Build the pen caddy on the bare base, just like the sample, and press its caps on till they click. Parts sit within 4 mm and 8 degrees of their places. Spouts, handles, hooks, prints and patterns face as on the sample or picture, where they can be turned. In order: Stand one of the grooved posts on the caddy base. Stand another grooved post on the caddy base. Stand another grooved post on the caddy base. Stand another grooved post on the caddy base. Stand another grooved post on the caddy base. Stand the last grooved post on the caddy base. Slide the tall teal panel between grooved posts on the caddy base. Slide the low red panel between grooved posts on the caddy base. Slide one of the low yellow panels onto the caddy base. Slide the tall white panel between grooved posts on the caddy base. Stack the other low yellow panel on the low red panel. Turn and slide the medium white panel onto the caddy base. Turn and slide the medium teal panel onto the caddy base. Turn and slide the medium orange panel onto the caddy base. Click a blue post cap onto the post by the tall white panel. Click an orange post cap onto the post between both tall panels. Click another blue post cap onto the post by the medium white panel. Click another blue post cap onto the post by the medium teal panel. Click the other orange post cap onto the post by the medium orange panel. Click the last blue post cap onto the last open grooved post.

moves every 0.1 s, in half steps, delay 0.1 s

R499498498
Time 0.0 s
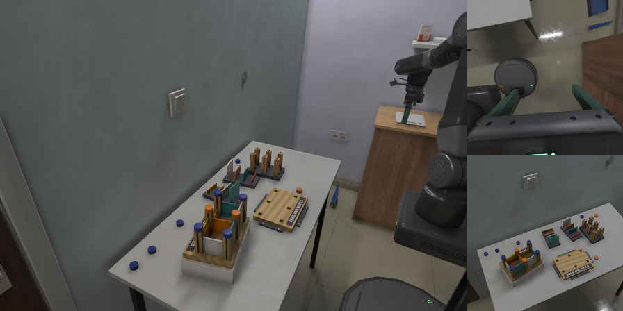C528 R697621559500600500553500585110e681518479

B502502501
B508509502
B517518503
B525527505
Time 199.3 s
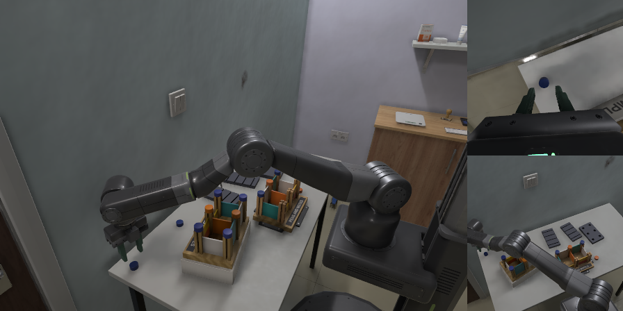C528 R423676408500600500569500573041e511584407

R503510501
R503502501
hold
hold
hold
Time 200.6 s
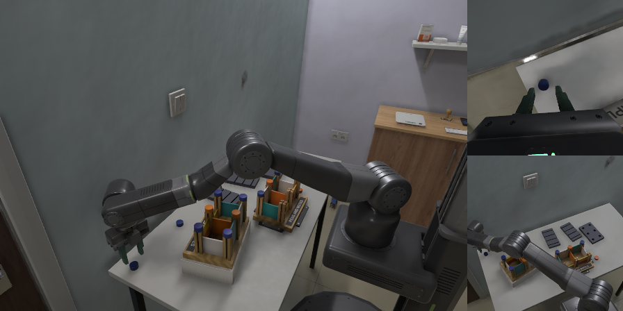C528 R424678408500600500569500573041e510585407

R499532498
R500534500
R503528501
R503518501
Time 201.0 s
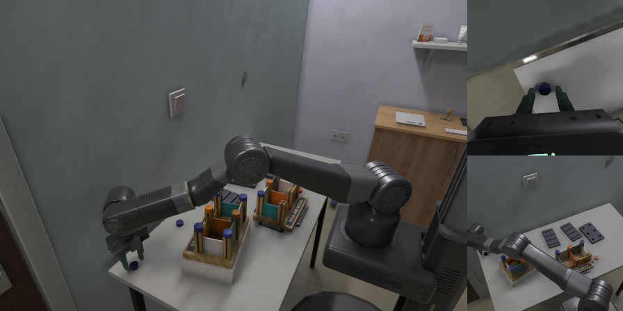C528 R423684408500600500569500573041e509589407

R503508501
hold
hold
R502498499500500500460
hold
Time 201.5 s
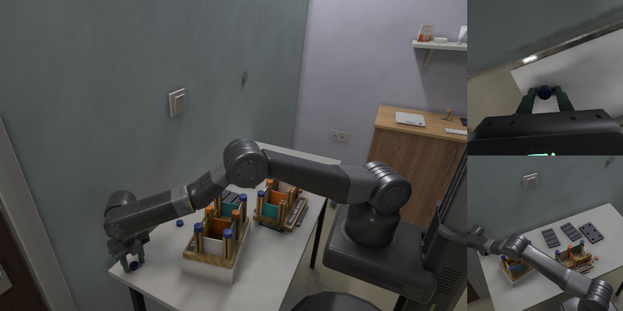C528 R423687408500600500569500573041e508591407

hold
hold
hold
hold
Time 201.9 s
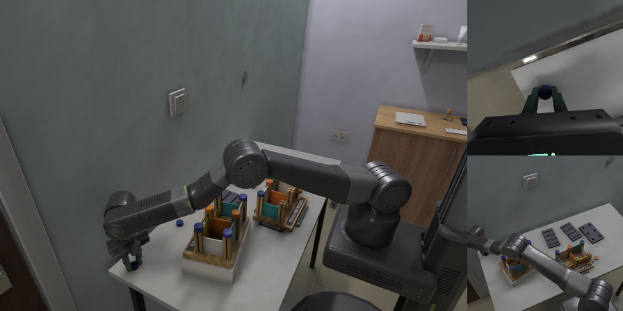C528 R423687407500600500569500573025e508591407

R503496501
R503486501
R503470501
R505448502
R507426502
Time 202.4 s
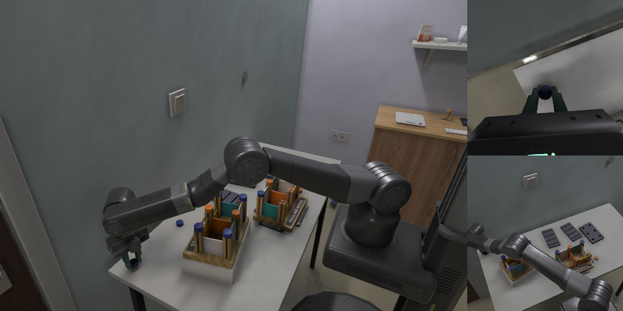C528 R423681408500600500569500573025e510587407

R510406503
R512398504
R520396508
R530398513
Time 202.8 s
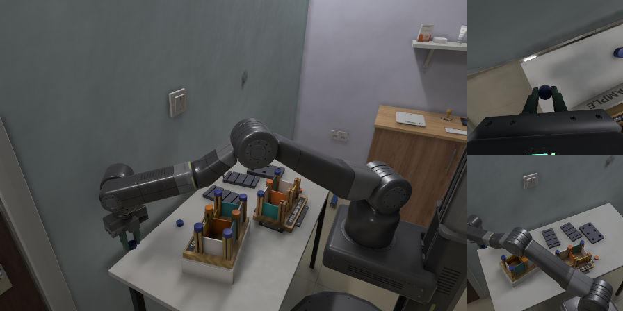C528 R426660409500600500569500573025e515574408

R542402517
R553410520
R568426525
R581444531
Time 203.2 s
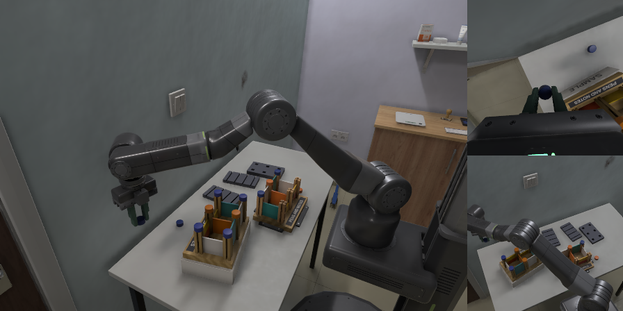C528 R437641413500600500569500573025e526555411

R591466536
R598484538
R600494539
R599496540
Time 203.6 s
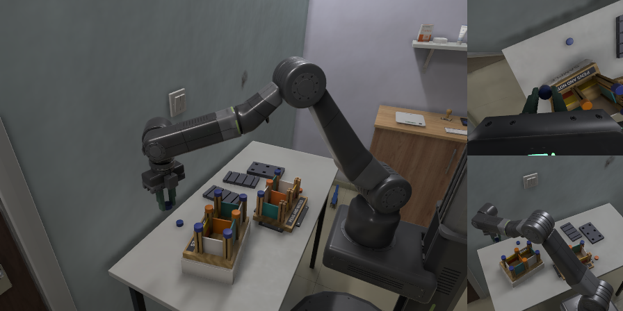C528 R457636421500600500569500573025e542539416

R599498540
R600498539
R600498539
R599498540
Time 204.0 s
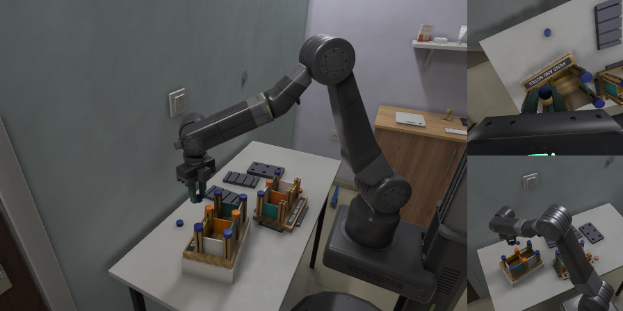C528 R479636430500600500569500573025e557528421

R599498540
R600498539
R600498539
R599498540
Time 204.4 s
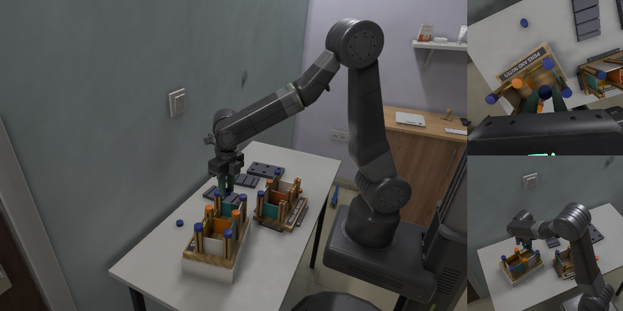C528 R501636438500600500569500573025e572520424

R599498540
R598500538
R598502538
R598506538
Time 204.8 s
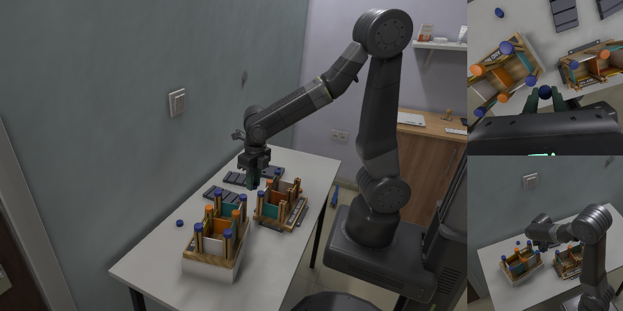C528 R522637447500600500569500573025e588516427

R596518539
R591530536
R571546528
R551558520
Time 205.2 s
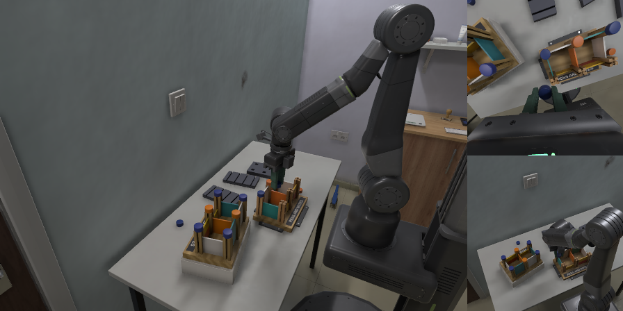C528 R540642454500600500569500573025e596514428

R530556513
R513546506
R504534501
R500522500
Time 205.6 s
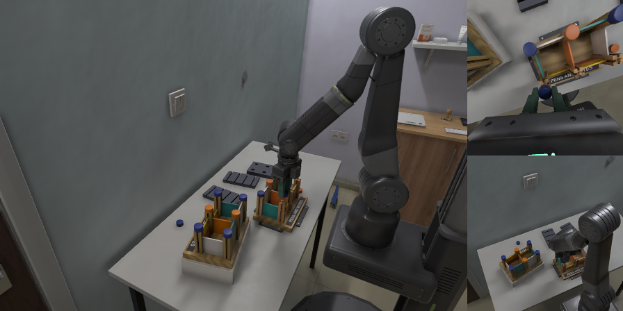C528 R545654456500600500569500573025e586516431

R500510500
hold
hold
hold
hold
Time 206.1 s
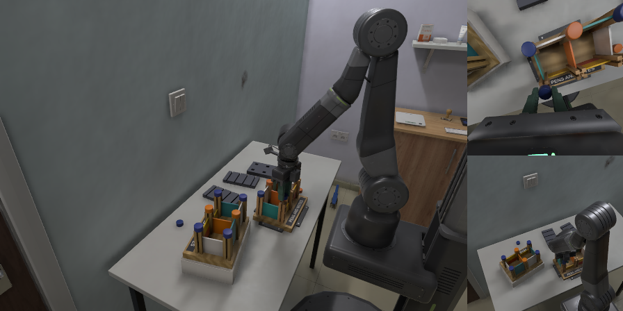C528 R545655456500600500569500573025e585517431

R499502498
hold
hold
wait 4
R500506500
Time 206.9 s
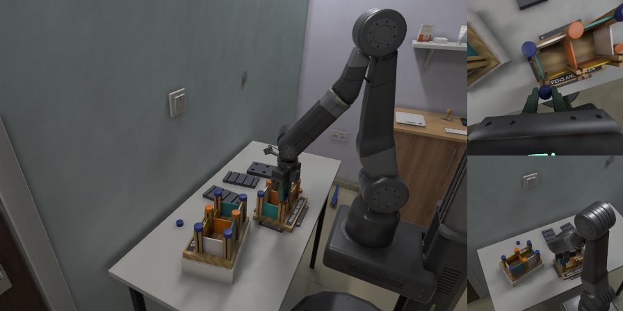C528 R545656456500600500569500573025e584517431

R501514502
R501518502
R500518500
R502516499
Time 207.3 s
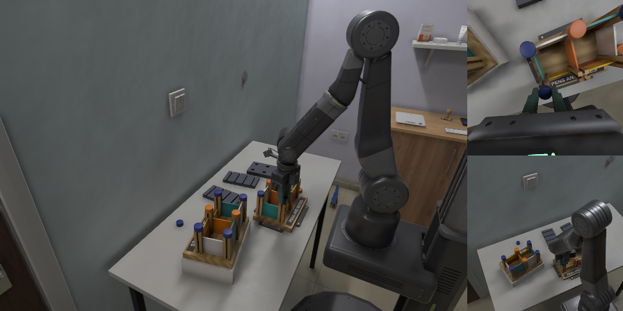C528 R545659456500600500569500573025e580518432

R500512500
R500512500
R500518500
R500522500
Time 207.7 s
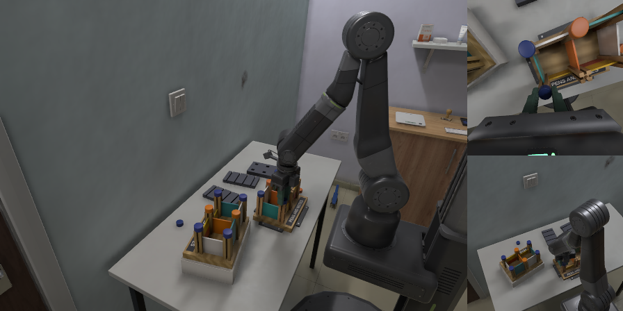C528 R545660456500600500568500573025e578518432

R500526500
R500528500
R500526500
R500516500
R500508500
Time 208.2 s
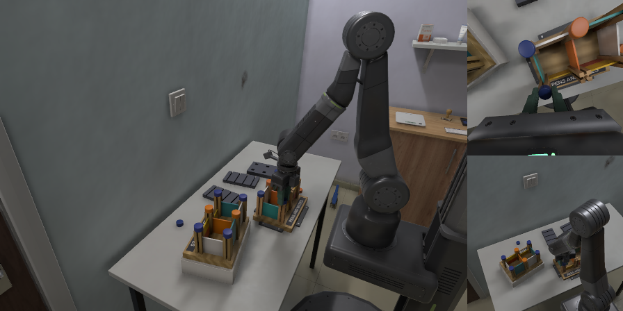C528 R545660456500600500569500573025e578519432

R500506500
hold
hold
R500502500500500500516
R500500500
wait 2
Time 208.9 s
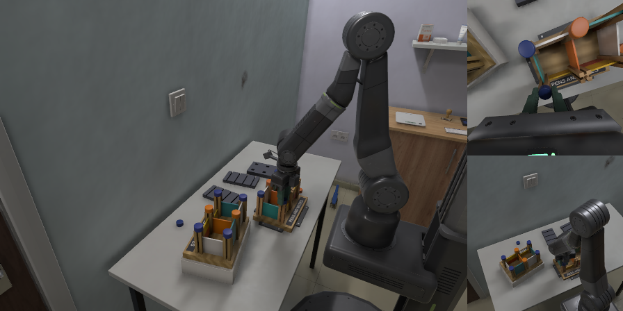C528 R545660456500600500568499573025e579519432

hold
R500498500
R500486500
R503476503
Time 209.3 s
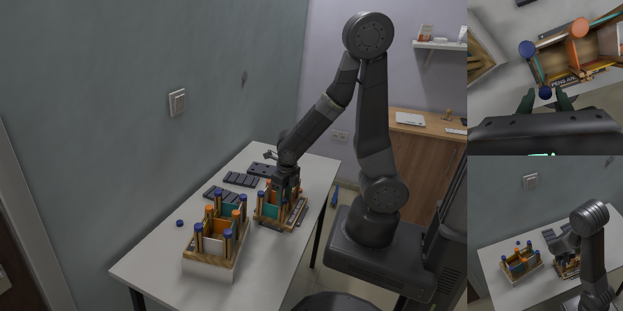C528 R545660456500600500569500573041e580518432

R510470518500494500500
R517472532500486500500
R523478541500476500500
R523486543500468500500
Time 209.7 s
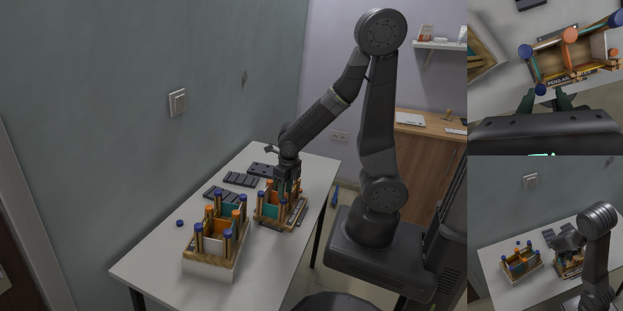C528 R548653461500600500563500578041e588516433

R523490543500464500500
R523492543500464500500
R524494545500464500500
R524494545502464499500
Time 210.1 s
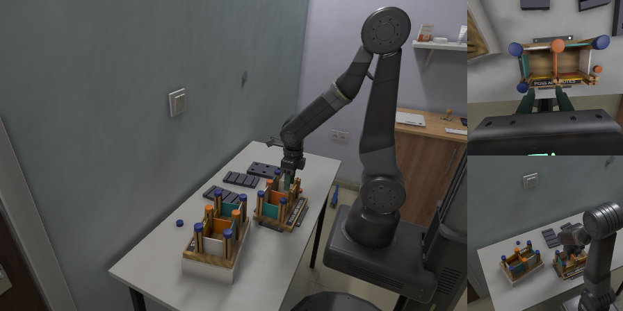C528 R552651470500600500543500590041e590516435

R523496543502464499500
R523496543500464500500
R522496545500464500500
R524496545502464499500
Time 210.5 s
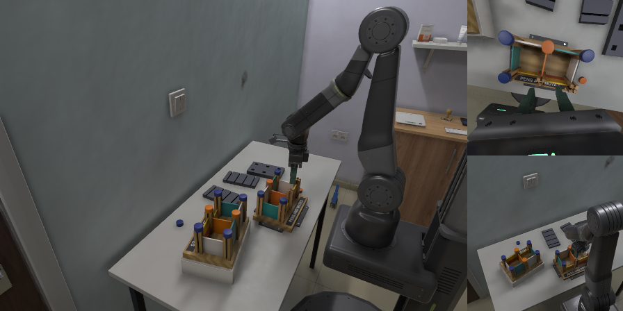C528 R557650479500600500517501599041e591516438

R523496543502464499500
R523496543502464499500
R523500543500462500500
R523504543500462500500
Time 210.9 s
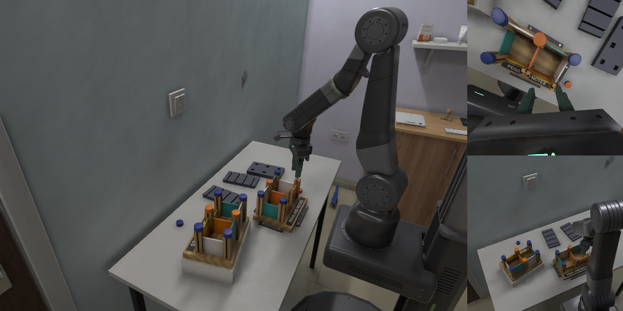C528 R563650490500600500485500599041e591517444

R521508543502464499500
R521512543502464499500
R522518539500464500500
R521524535500464500500
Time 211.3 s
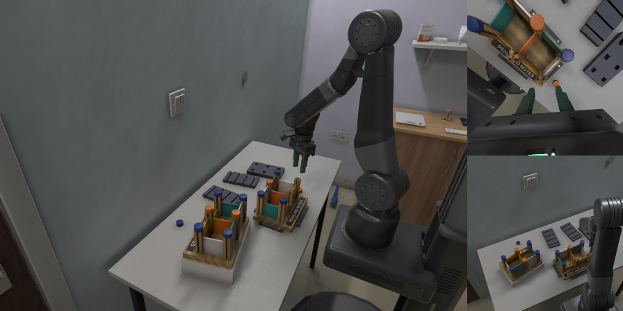C528 R567651499500600500461500592041e590518449

R518530534502464499500
R515536531502464499500
R512540523500464500500
R510542518500464500500
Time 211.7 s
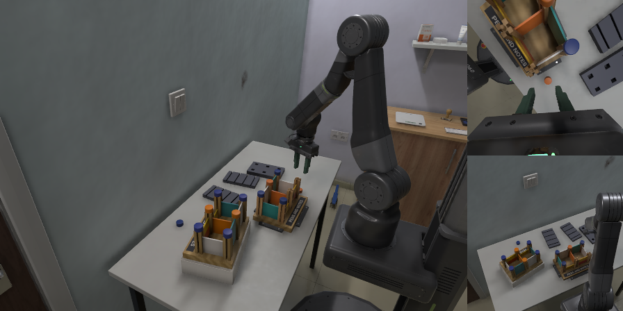C528 R572659507500600500435500576041e585523462

R509544514502464499500
R505546509502464499500
R504548505500470500500
R503548503500476500500
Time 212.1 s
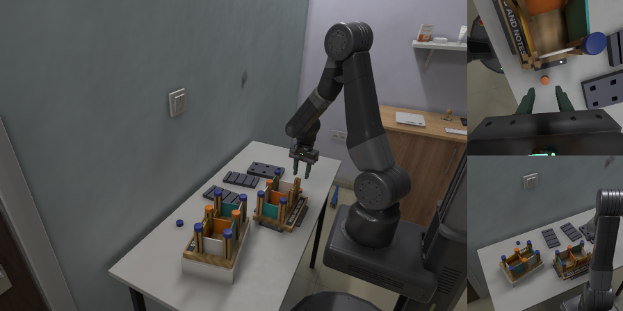C528 R573669510500600500417500555041e580529472

R503538501500486500500
R501526497
R499514498
hold
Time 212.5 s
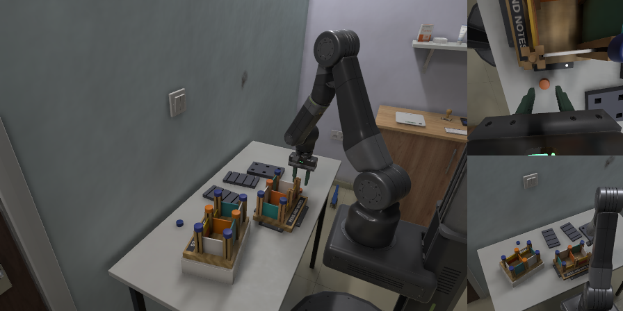C528 R573677511500600499412500548041e577532477

hold
R501498497
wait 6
R501498496
hold
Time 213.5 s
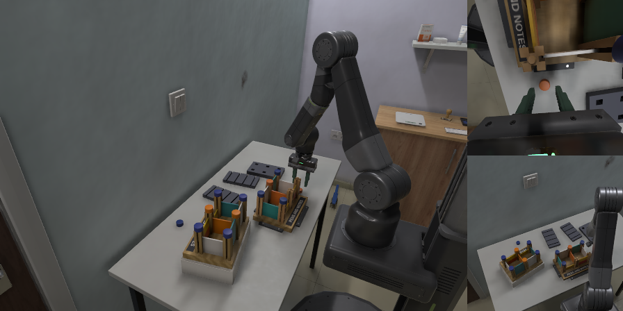C528 R573678511500600499412500548041e576533477

hold
hold
R501510497
R503524497
R501532497
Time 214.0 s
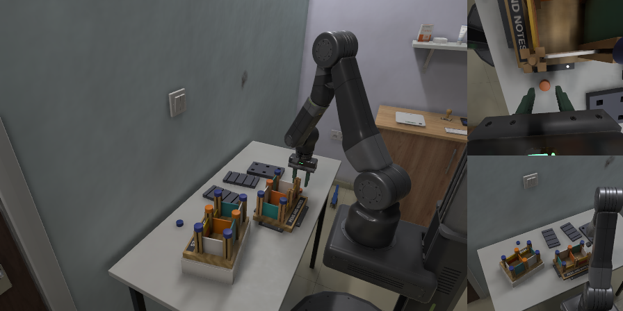C528 R573679510500600500412500548041e575534479

R501534497
R501530497
R501520497
R499510498
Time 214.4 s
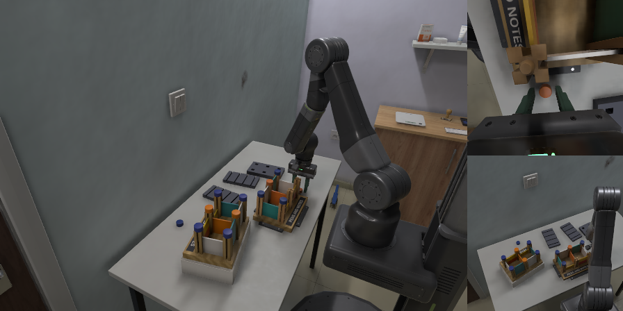C528 R574686510500600499412501548041e572539484

hold
hold
hold
R501498497502498499460
hold
